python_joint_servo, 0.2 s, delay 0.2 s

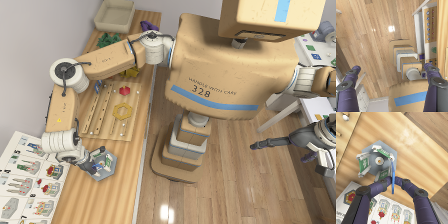R joints 88 52 -107 75 -69 4 73, 423 -443 192, 3 3 -100, 75 65 4, 0, tips 0 -6 145, 0 9 146. L joints 147 23 -102 110 -84 52 -96, 294 184 533, 0 0 -100, 0 -100 0, 126, tips 0 75 146, 0 -74 147. Torso joints 660. Base. Camera 506 -143 972, -50 -4 -86, -23 97 8
right.servo_j([1.539, 0.904, -1.865, 1.307, -1.211, 0.075, 1.275])
right.gripper.move(0.000)
right.move_thumb(0.000, -0.006, 0.145)
right.move_index(0.000, 0.009, 0.146)
left.servo_j([2.564, 0.410, -1.786, 1.920, -1.460, 0.914, -1.680])
left.gripper.move(0.126)
left.move_thumb(0.000, 0.075, 0.146)
left.move_index(0.000, -0.074, 0.147)
torso.move(0.660)
base.move(0.000, 0.000, 0.000)

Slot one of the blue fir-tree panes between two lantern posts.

right.servo_j([1.518, 0.901, -1.866, 1.297, -1.191, 0.069, 1.271])
right.move_thumb(0.000, 0.009, 0.137)
right.move_index(0.000, -0.015, 0.132)
left.servo_j([2.564, 0.409, -1.786, 1.920, -1.460, 0.914, -1.679])
